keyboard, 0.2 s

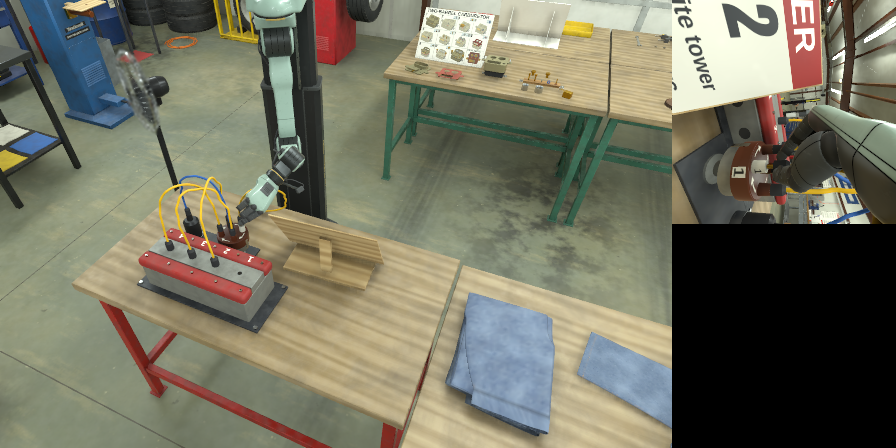R -332 1021 1147, -72 69 -5, -12 -19 -97, 4, tips 17 38 149, 22 68 151, 8 55 75, -14 52 67. Base. Camera 1186, -1 67 74, 100 2 0

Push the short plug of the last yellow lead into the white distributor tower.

> f4 x4 thumb 0 1 -1 index 0 -1 -1
